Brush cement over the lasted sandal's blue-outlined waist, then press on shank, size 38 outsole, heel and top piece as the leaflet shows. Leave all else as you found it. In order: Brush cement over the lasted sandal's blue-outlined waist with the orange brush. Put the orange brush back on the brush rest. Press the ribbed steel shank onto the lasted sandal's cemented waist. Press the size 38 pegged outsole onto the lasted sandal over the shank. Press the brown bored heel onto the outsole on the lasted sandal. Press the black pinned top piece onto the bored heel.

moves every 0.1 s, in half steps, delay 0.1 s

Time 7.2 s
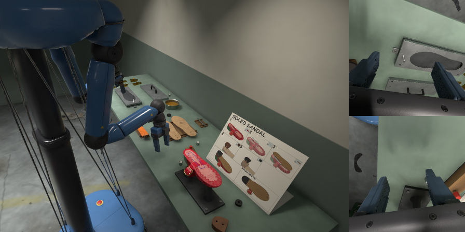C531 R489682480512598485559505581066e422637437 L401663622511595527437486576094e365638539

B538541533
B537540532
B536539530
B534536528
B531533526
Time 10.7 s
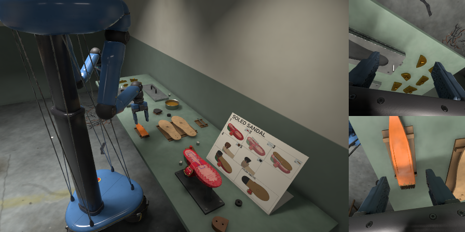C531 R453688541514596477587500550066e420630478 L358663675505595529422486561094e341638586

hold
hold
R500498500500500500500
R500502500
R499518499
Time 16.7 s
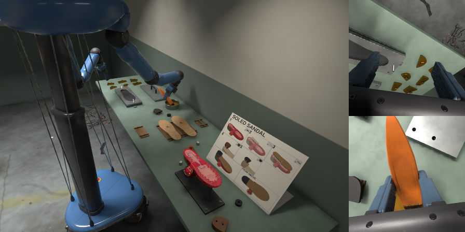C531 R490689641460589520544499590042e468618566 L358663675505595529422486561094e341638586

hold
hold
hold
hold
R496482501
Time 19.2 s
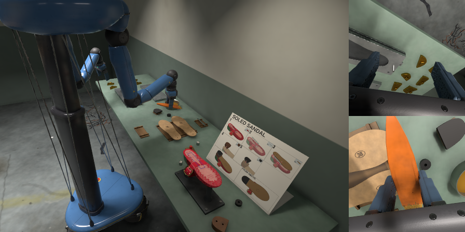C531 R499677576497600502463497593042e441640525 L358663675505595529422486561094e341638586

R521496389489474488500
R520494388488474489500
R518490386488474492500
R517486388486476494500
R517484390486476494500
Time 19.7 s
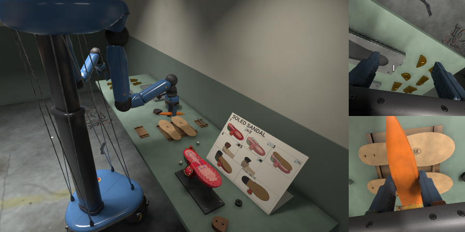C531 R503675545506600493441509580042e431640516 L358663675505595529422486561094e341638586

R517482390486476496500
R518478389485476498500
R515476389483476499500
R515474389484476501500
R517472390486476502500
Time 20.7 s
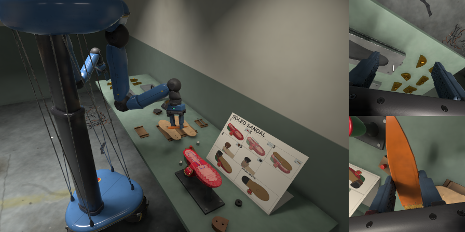C531 R510661484511596473411522541042e434640517 L358663675505595529422486561094e341638586

R514468390485478508500
R512466389485480511500
R512466389487480512500
R514466390488478514500
R514466390488478516500
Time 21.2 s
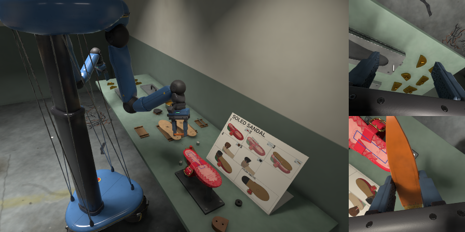C531 R513652455507593464403515519042e448638509 L358663675505595529422486561094e341638586

R514468390488480516500
R512470392488482516500
R511472399489484515500
R508478423492488512500
R507484448494492508500
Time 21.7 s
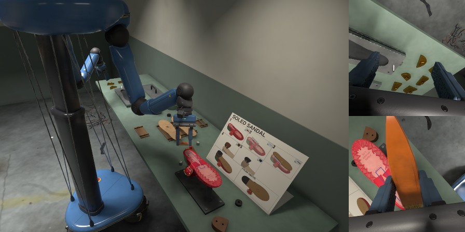C531 R515644428500590456400501503042e461633496 L358663675505595529422486561094e341638586

R506492473496496504500
hold
hold
R501498501500500500500
R501500501
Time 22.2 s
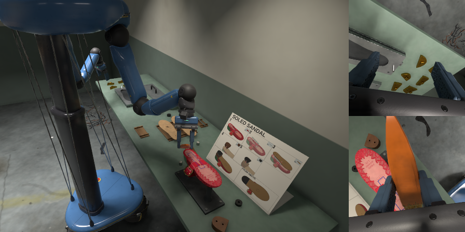C531 R516643425499589454400499501042e462632494 L358663675505595529422486561094e341638586

R512514508
R523526517
R529534520500502497500
R527538521
R518534514
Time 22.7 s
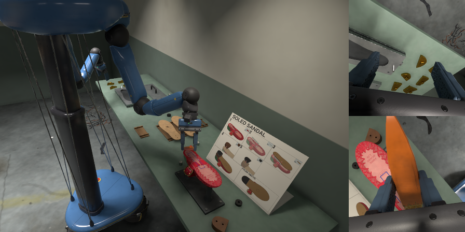C531 R521651429499589455400500502042e463633497 L358663675505595529422486561094e341638586

R507528502
R508516485
R513504472
R517500468
R518500470
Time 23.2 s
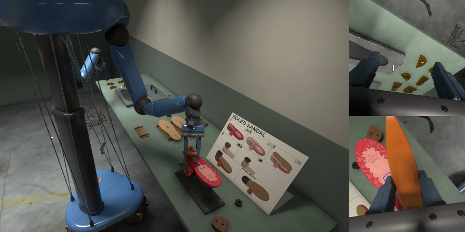C531 R525655425500589455400500502042e465631495 L358663675505595529422486561094e341638586

R518498470
R517498468
R517500468
R517498468
R517500468
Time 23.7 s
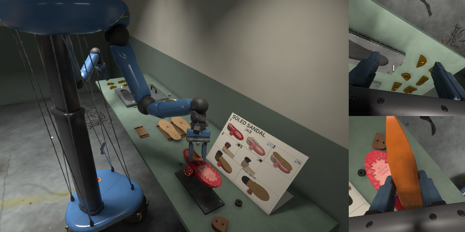C531 R530655416499589455400500502042e470627489 L358663675505595529422486561094e341638586

R517500468
R518498470
R518498470
R517498468
R516500470
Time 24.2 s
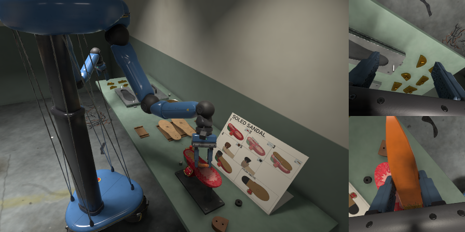C531 R534655407499589455400500502042e475622483 L358663675505595529422486561094e341638586

R516500470
R517496471
R512478481
R505460490
R500452497
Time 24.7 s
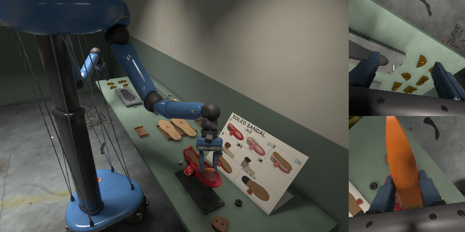C531 R538650401500589455400501502042e479617478 L358663675505595529422486561094e341638586

R499458501
R499476501
R500492500
hold
hold
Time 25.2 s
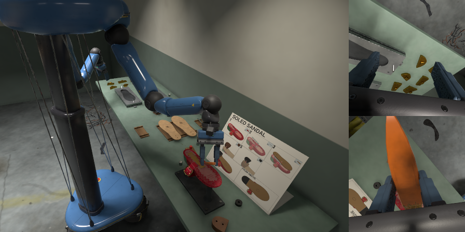C531 R538645401500589455400501502042e480616477 L358663675505595529422486561094e341638586

R501500518502506496500
R497502541503512492500
R495504566504518486500
R493506587505526482500
R491510600507530480500
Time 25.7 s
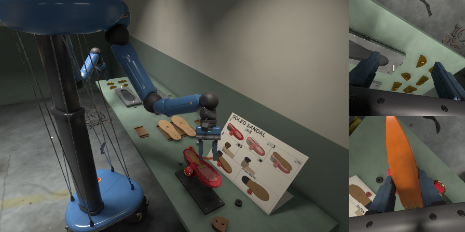C531 R537646415503590457402511516042e476622485 L358663675505595529422486561094e341638586

R491514603507530478500
R488520606507530478500
R484524604507532480500
R481526604505532482500
R478528604505530482500
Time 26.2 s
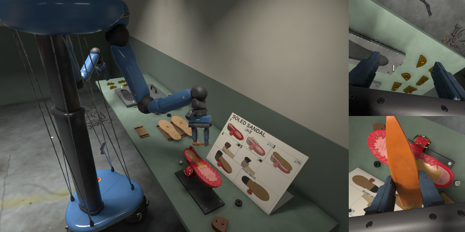C531 R534651443509591459415528544042e465633501 L358663675505595529422486561094e341638586

R475532604505530482500
R474534602505532482500
R472534601504532483500
R471534599504530483500
R467536598504530483500
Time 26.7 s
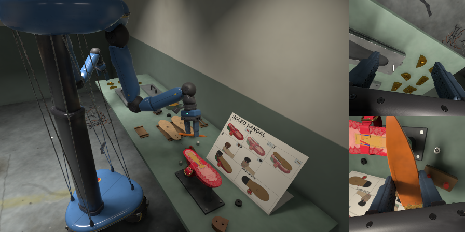C531 R526660472513590459437539567042e448639514 L358663675505595529422486561094e341638586

R466536596504532483500
R464536595504532483500
R461536594502532485500
R459536594502534485500
R456534591502534485500
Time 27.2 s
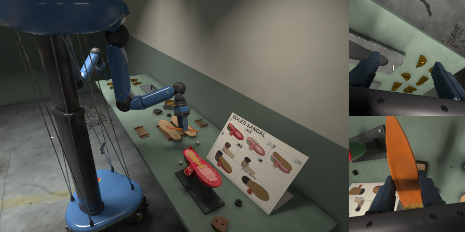C531 R516670498514589456468546583042e431640517 L358663675505595529422486561094e341638586

R453534588504534483500
R451532585504536483500
R449530581505536485500
R448528577508534485500
R443528571509534486500
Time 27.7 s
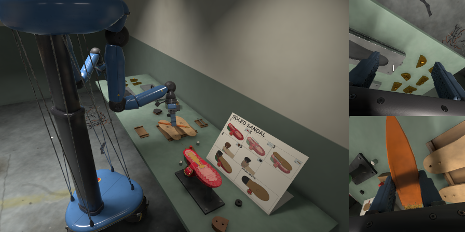C531 R502678522513588454504546589042e424640513 L358663675505595529422486561094e341638586

R440526565511534488500
R436522555513532488500
R433520548515532487500
R430518539515534487500
R431514531518532487500
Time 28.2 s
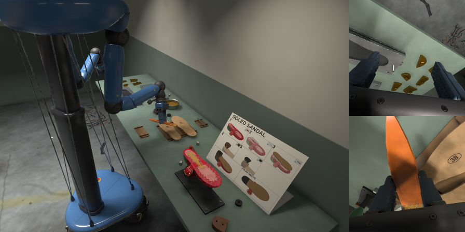C531 R485684536512591460537533587042e419638505 L358663675505595529422486561094e341638586

R430512521519532488500
R430510515517532490500
R430510509517534490500
R432510505516534491500
R438510503515534492500
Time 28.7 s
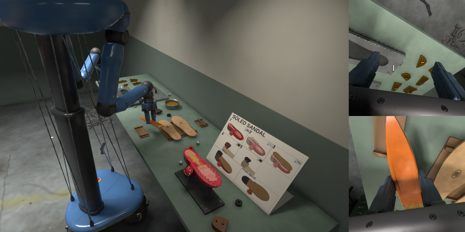C531 R465687540512595471566514574042e415634490 L358663675505595529422486561094e341638586

R443512503513534491500
R450514502513536491500
R460516501512534492500
R473524500507526493500
R484534501504518496500
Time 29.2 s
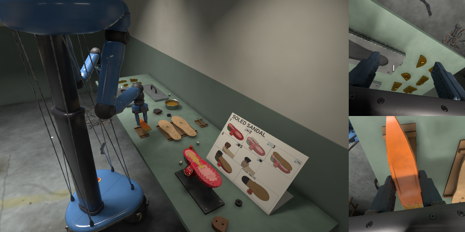C531 R453691540513596477585501552042e419630479 L358663675505595529422486561094e341638586

R493546501
R497550500500502500500
R500540500
R500526500
hold
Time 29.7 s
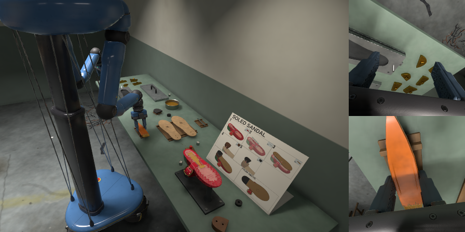C531 R452703540513596477587500548042e420631479 L358663675505595529422486561094e341638586

R500502500
hold
hold
R500500500500500500523
hold
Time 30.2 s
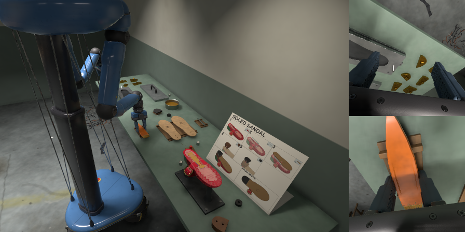C531 R452703540513597477587500548042e420631479 L358663675505595529422486561094e341638586

hold
hold
hold
hold
R500496500
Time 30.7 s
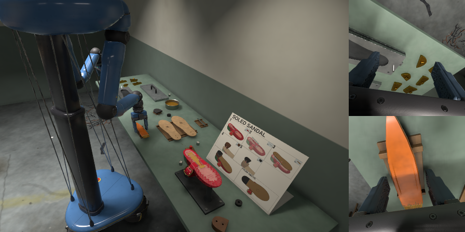C531 R452703540513597477587500548065e420631479 L358663675505595529422486561094e341638586

R500486500
R500474500
R500460500
R500450500
R499456499
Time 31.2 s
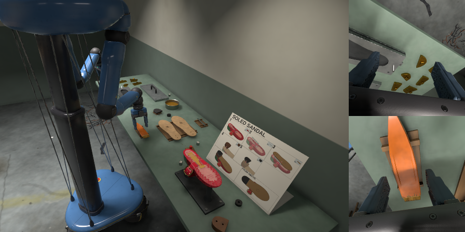C531 R452694540513597477587500549065e420630478 L358663675505595529422486561094e341638586

R499470499
R501486499
hold
R500500500
hold
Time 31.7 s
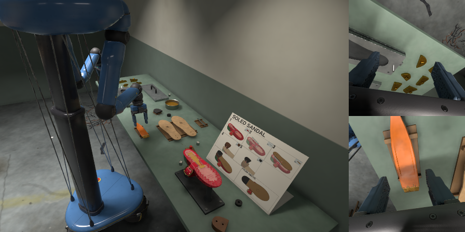C531 R452690540513597477587500548065e419630478 L358663675505595529422486561094e341638586

R501498501500500500466
R517496506
R535492514503502500500
R558490523504504502500
R578486529503502503500
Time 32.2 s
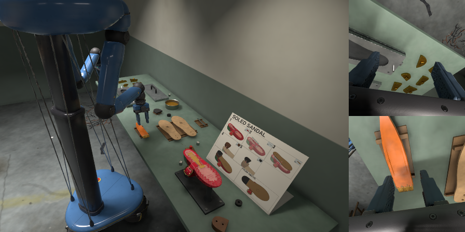C531 R460689543511597479588500547033e416633485 L358663675505595529422486561094e341638586

R592488533503502503500
R596490534506502503500
R598494533506502503500
R598496533506502503500
R598498533506502503500
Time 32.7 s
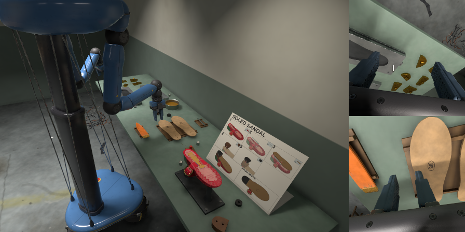C531 R486687552507598483589501545031e423639509 L358663675505595529422486561094e341638586

R596498532506502503500
R596498532506502503500
R596500532506500503500
R598502530507500502500
R598502530507500502500
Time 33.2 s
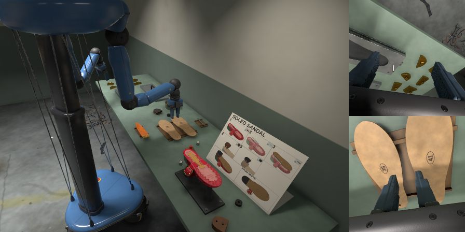C531 R513687560503599488590502544031e444639525 L358663675505595529422486561094e341638586

R599500532507500502500
R598500530507500502500
R598500530510500502500
R598500530508502500500
R593500529508502500500
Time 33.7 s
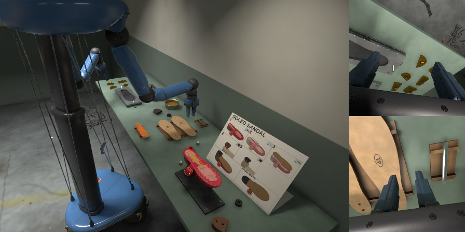C531 R540688569501600495590502544031e469631536 L358663675505595529422486561094e341638586

R585500525508500500500
R564500520
R542500513504500499500
R520500507
hold
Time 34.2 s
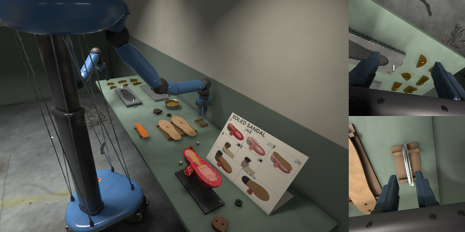C531 R556688573500600500590500544031e483621540 L358663675505595529422486561094e341638586

hold
hold
R500516500
R500536500
R500552500
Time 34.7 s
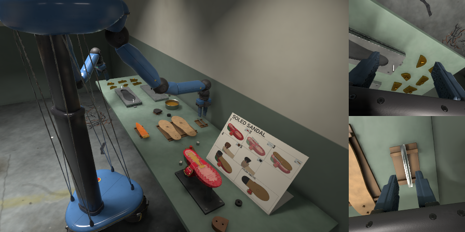C531 R556692573500600500590500544031e484621541 L358663675505595529422486561094e341638586

R500560500
R499550499
R500530500
R500514500
hold
